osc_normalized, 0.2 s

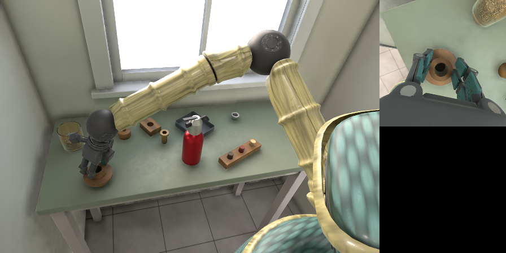R 662 259 882, 26 21 -94, 63 -77 0, 53. Camera 76 260 1560, 63 -39 -67, -46 -88 8

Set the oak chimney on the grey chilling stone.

[0.097, 0.017, 0.187, 0.000, 0.002, -0.028, 0.16]
